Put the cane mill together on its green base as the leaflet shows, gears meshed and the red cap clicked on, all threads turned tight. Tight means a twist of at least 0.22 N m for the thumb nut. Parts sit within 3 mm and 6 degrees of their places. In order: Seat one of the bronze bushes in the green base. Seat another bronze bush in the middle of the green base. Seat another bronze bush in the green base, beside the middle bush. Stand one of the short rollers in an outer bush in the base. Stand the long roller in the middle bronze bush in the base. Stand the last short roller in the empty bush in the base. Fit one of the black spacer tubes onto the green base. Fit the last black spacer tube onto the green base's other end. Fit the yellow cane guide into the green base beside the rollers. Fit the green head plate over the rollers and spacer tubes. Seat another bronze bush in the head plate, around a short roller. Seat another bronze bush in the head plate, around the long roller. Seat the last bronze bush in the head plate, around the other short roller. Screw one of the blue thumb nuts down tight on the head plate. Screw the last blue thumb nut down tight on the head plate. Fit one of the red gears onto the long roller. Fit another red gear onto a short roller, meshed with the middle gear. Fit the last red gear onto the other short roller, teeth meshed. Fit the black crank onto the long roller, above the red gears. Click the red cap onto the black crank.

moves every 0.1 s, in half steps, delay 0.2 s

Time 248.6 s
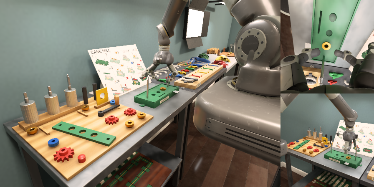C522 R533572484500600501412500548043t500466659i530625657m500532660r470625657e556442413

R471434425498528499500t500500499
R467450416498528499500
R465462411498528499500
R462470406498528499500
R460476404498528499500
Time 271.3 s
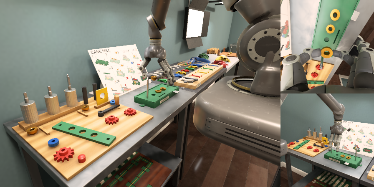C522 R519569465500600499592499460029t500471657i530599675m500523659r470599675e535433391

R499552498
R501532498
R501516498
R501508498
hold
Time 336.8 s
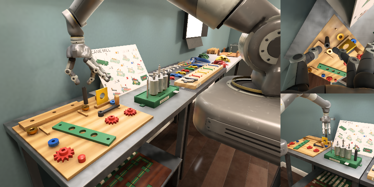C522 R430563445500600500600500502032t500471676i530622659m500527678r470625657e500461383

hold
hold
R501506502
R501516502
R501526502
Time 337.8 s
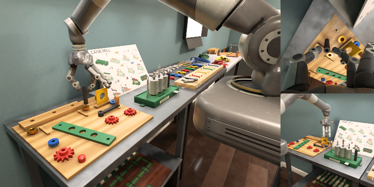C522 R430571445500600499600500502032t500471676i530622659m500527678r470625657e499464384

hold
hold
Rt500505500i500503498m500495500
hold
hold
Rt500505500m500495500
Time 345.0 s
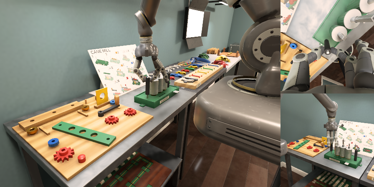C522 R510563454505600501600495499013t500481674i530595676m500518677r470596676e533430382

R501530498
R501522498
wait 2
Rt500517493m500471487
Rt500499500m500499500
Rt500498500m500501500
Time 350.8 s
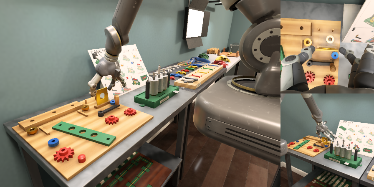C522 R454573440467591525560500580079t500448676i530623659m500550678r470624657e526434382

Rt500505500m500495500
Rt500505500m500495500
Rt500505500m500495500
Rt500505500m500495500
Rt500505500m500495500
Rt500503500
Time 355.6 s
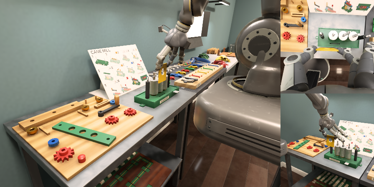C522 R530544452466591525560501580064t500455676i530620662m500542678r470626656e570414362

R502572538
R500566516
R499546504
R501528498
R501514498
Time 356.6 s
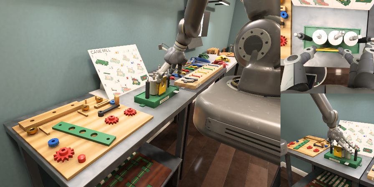C522 R532565464467591525560500580064t500455676i530620662m500542678r470626656e561423388

hold
hold
R505504489505500512500
R508508477509500521500
R513508475510502524500
R511508476509502526500
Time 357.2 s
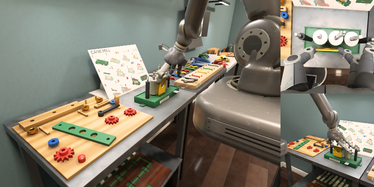C522 R532566463464589526560501580064t500455676i530620662m500542678r470626656e563423389

R506510485507500519500
R505512495504500507500
R503508503
R504502509
R507502512
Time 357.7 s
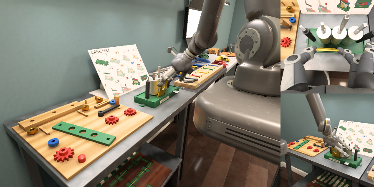C522 R534568459449580533560505579064t500455676i530620662m500542678r470626656e570424393

R508502515
R507500512
R505500512
R499498512494500492500
R489498511488500484500
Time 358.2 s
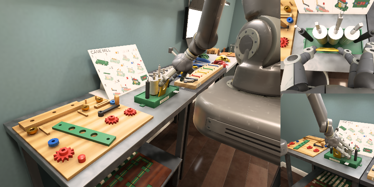C522 R536569462450580533560506580063t500455676i530620662m500542678r470626656e571425395

R482496514485498479500
R482496514486498477500
R490500507493500481500
R494502498501502490500
R497504495506502493500
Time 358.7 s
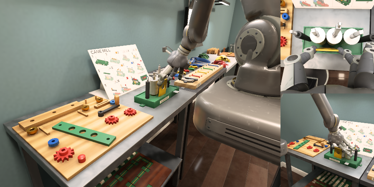C522 R533569465461589523560506580063t500455676i530620662m500542678r470626656e564425393

R497506495507500496500
R497508497505500497500
R499512498
R501510498
hold
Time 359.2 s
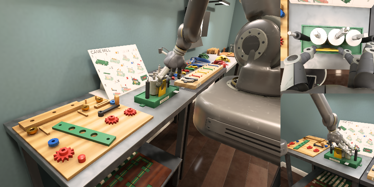C522 R532570464467591527561499579063t500455676i530620662m500542678r470626656e562425392

hold
Rt500512498i500502498m500482497
Rt500502500i500501500m500497500
Rt500499500m500501500
Rt500497500m500502500
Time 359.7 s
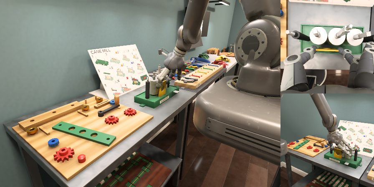C522 R532571464467591527561499579064t500455676i530619662m500543678r470626656e562425393

Rt500496500m500503500
Rt500494500i500501499m500506500
Rt500494500i500503498m500506500r500499501
Rt500496500i500504497m500504500
hold
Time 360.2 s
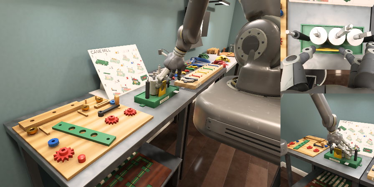C522 R532571464467591527561499579075t500450676i530620661m500548678r470626656e562425393

Ri500502498
R498496499
R498490499
R500476500i500503497
R502458501
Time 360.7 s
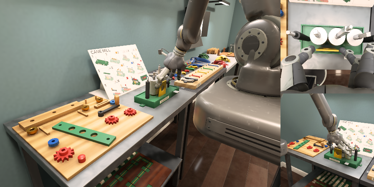C522 R532571464467591527561499579079t500447676i530622659m500550678r470625657e562425393

R500440500i500504496
R500424500
R500418500
R500428500i500504496
R500444500
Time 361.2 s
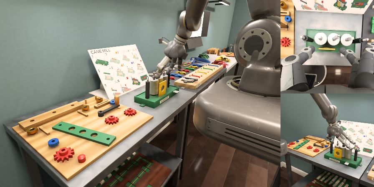C522 R532555464467590527561499579080t500447676i530622660m500550678r470625657e563420381

R499464502
R500480500
hold
hold
hold
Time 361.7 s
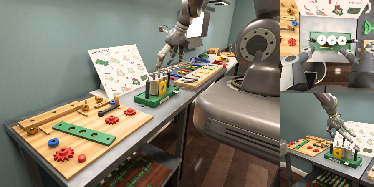C522 R532544464467591527561499579080t500447676i530622659m500550678r470625657e566417372

hold
hold
R499500502
hold
hold
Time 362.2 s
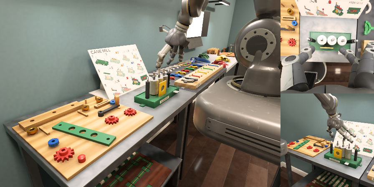C522 R532544464467591527561499579080t500447676i530622659m500550678r470625657e566417372

hold
Rt500499501i500503497m500501500r500499501
Rt500490503i500497503m500509502r500492507
Rt500477504i500485511m500523503r500482514
Rt500467500i500474515m500528501r500473517
Rt500469497i500475514m500526498r500478513
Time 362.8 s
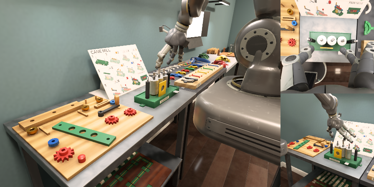C522 R532544464467591527561499579090t500442678i530620661m500556680r470621660e566417372

Ri500483508m500518497r500482508
Ri500492504m500512498
hold
hold
R495494495t500506500i500492500m500493500r500492501
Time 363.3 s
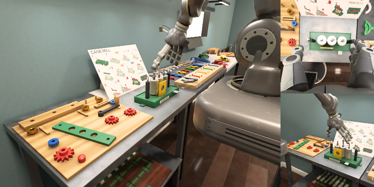C522 R532544464467591527561499579152t500409676i530592677m500588679r470593677e566417372

R487488486t500513500i500488500m500488500r500486501
R471492469499498498500i500489499m500489499r500487500
R453500454497496497500t500509499i500489499m500490499r500489499
R438512439495496495500t500507500i500489500m500489500r500489500
R428520430496496493500t500507500i500488500m500488500r500488500
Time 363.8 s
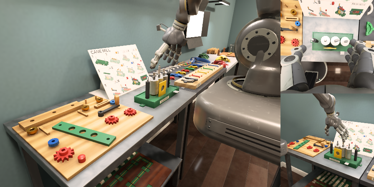C522 R527542460468591526560499580135t500420676i530578678m500578678r470577678e566416369

R424522425494494492500t500507500i500487500m500488500r500487500
R422524422493492490500t500507500i500488500m500488500r500488500
R424524423491492489500t500507500i500488500m500488500r500488500
R424524425493492490500t500508500i500488500m500488500r500488500
R424524425493492490500t500509500i500488500m500488500r500488500
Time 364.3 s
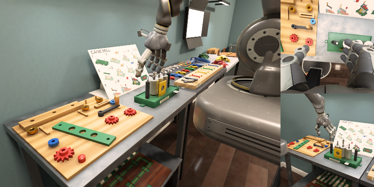C522 R507548439474595519556499583108t500429676i530560678m500560678r470559678e563415364

R424524425492492492500t500511499i500488500m500488500r500488500
R424524425492494492500t500511499i500488500m500488500r500488500
R424524425493494490500t500511500i500488500m500488500r500488500
R424524425493492490500t500511500i500488500m500488500r500488500
R424524425493492490500t500512500i500488500m500488500r500488500
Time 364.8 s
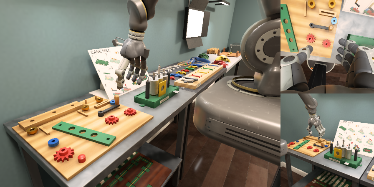C522 R486555418483598511550499587077t500442676i530542678m500542678r470541678e552418364

R424522423494492490500t500512500i500489500m500489500r500494500
R424522423494492490500t500512500i500495500m500495500r500495500
R424524425493492490500t500512500i500496500m500496500r500496500
R423526427493492490500t500512500r500497500
R427534428494494492500t500512500
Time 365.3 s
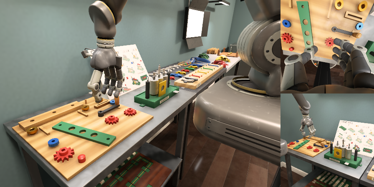C522 R465562397493600504543499590046t500458676i530528678m500528678r470529678e535423361

R435544434496494493500t500503499i500497499m500497499r500497499
R455556454t500502500i500500501m500499500r500499500
R474562474t500504499i500499500m500498500r500498500
R491548489499500502500t500510498i500496499m500496499r500496499
R499528498t500501500i500500499m500499500r500500501
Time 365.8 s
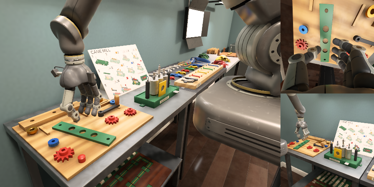C522 R448574380501600500539500592034t500468676i530525678m500525678r470525678e516434358

R502514501t500500501i500502500m500502500r500502500
R501504502
Rr500502500
hold
hold
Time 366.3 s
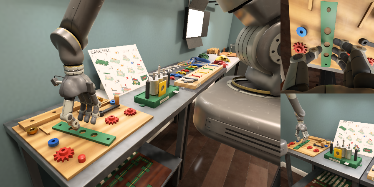C522 R448580380500600500539500592030t500472676i530526678m500525678r470526678e511438358

hold
R499506502
R499514502
R498524501
R499530502
R500528500
R500520500
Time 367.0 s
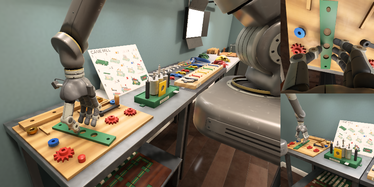C522 R447583380500600500539500592031t500471676i530526678m500526678r470526678e510440359

hold
R502504501
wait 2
Rt500505500i500496500m500496500r500495500
hold
Ri500496500m500496500
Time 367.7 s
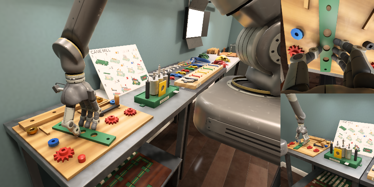C522 R447587380499600500539500592031t500472676i530526678m500526678r470526678e508442360

Rt500505500i500495500m500495500r500495500
Rt500505500i500495500r500495500
Rt500501500i500495500m500495500r500494500
Ri500500499m500499500r500494500
Rt500501499i500500499r500493499
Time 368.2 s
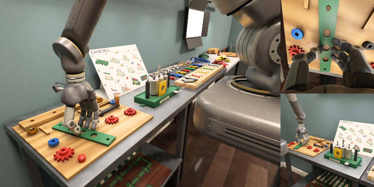C522 R447586380499600500539500592023t500475677i530522678m500522678r470522679e508442360

Ri500501500m500501500r500493499
Rr500493499
hold
Rt500507498i500498499m500497499r500497499
Rt500516495i500493498m500492498r500492497
Rt500524490i500489496m500488496r500488495
R502502501t500526489i500489496m500488496r500486495
R502492501
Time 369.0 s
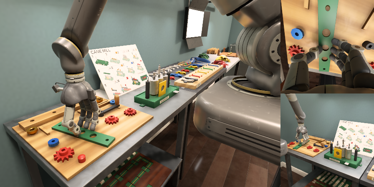C522 R447586380500600500539500592023t500473676i530520678m500520678r470519678e508442360

R502470501
R501442502500498500500
R506418508500494500500
R514404518500488500500
R526402532500480500500
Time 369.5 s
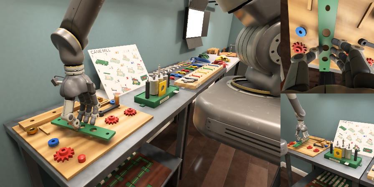C522 R448578380500600500538500593023t500473676i530521678m500520678r470519679e511438359

R538410548500474500500
R549424562498470499500
R555438569499466498500
R562448576501466498500
R565460579500468500500
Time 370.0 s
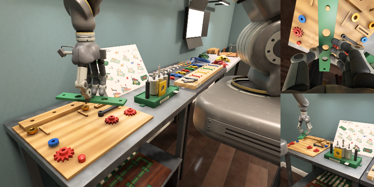C522 R457554392499600500516500599023t500473676i530521678m500520678r470519679e529426361

R566468583500468500500
R568472583501468498500
R568476583501468498500
R568476583500466500500
R568476583500466500500
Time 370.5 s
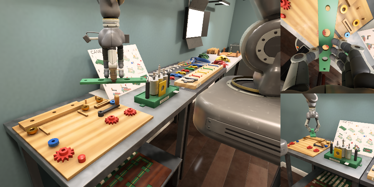C522 R476545414500600500484500599023t500473676i530521678m500520678r470519679e542421366

R566474583501468498500
R567474581501468498500
R567476581500466500500
R567476581500466500500
R569476582501468498500
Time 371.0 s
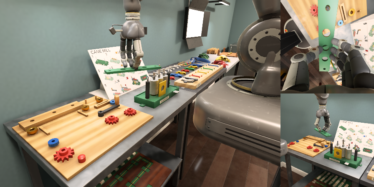C522 R495538437500600500453500588023t500473676i530521678m500520678r470519679e550420372

R568476583501468498500
R568478583500468500500
R568484583500470500500
R566492583502474501500
R559506572502482501500
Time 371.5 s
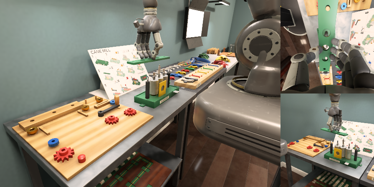C522 R514532460500600499428500569023t500473676i530521678m500520678r470519679e553421380

R548522557501490498500
R531530538501496498500
R512526516
R503516503
R501510498
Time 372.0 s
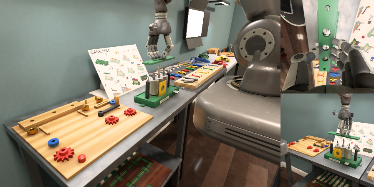C522 R526537476500600499420501560023t500473676i530521678m500520678r470519679e554426391

hold
R500502500
R501500498
R501502498
hold
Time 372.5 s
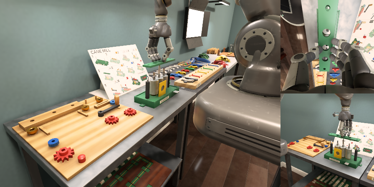C522 R527539476500600500420500560023t500473676i530521678m500520678r470519679e554427392

hold
hold
R496504501
R493514504
R495528503501498502500
R500538500503498503500
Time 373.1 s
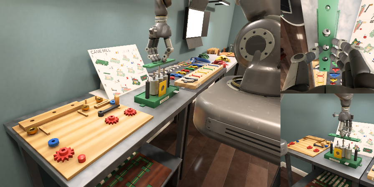C522 R526540476500600500420500560023t500473676i530521678m500520678r470519679e553427392

R502536499
R500524500
R500512500
R500506500
hold
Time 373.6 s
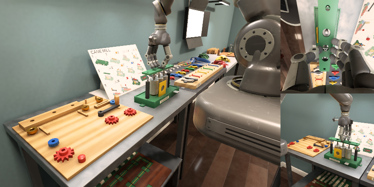C522 R526549477499600501420499559023t500473676i530521678m500520678r470519679e552429395

R500502500
R501500498
R501500498
hold
hold
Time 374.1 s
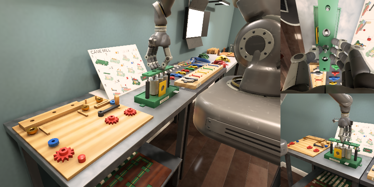C522 R526551477499600501420499559023t500473676i530521678m500520678r470519679e552429396

R500502500
R500508500
R500510500
R500512500
R500516500500498500500
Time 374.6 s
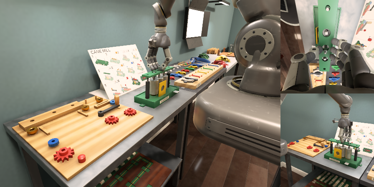C522 R526552477499600501420498559023t500473676i530521678m500520678r470519679e552430396

R500522500
R500522500
R501518498
R500512500
R500508500
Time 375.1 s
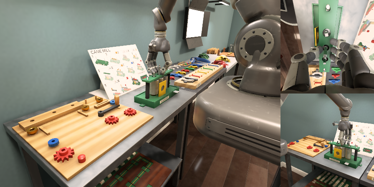C522 R526558477499600501419499559023t500474676i530513675m500521679r470520679e551431399

hold
hold
R498506501t500521492i500502501m500488496r500486495
Rt500511496i500509503m500496498r500495497
Rt500498499i500517504m500505499r500505498
Rt500494500i500517503m500508499r500509499
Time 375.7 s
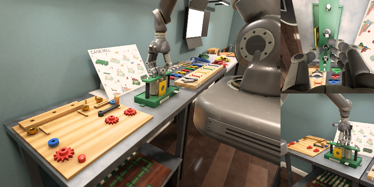C522 R526559477499600501419498559023t500475676i530511674m500521679r470521679e551432399

Rt500493500i500513502m500509500r500510500
Rt500493501i500512502m500505500r500506500
Rt500494501i500505501r500502500
R502502499i500501500
R502498499i500499500
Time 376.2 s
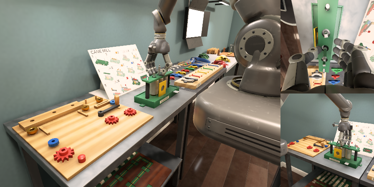C522 R525559477499600501419499559037t500469675i530530678m500529678r470530678e551432400

R500490500
R500476500i500499500
R500458500t500501500
R500448500t500502500
R500448500
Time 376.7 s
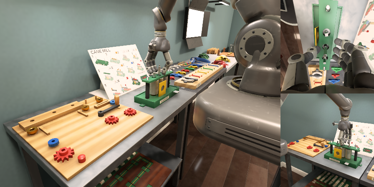C522 R526555477499600501419498559040t500466676i530530678m500529678r470530678e551431399

R500456500
R500470500t500501500
R500484500
hold
hold
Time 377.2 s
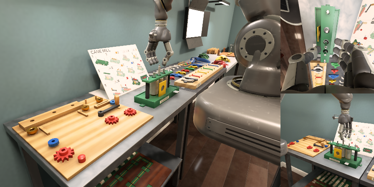C522 R526544477499600501419498559038t500468676i530530678m500529678r470530678e553428393

hold
Rt500497501i500505502m500503501r500505502
Rt500483505i500521504m500518505r500523504
Rt500461506i500561498m500539505r500557500
Rt500447500i500577486m500549500r500573488
Ri500563481m500543495r500564480
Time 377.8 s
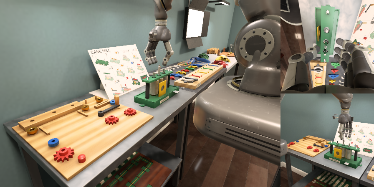C522 R526544477499600501419499559047t500464677i530536680m500534680r470537680e553427393

Rr500541478
Rt500485495i500516489m500512497r500521485
Ri500511491r500510491
Rt500495498i500508493r500505496
R494500498t500506499m500491500
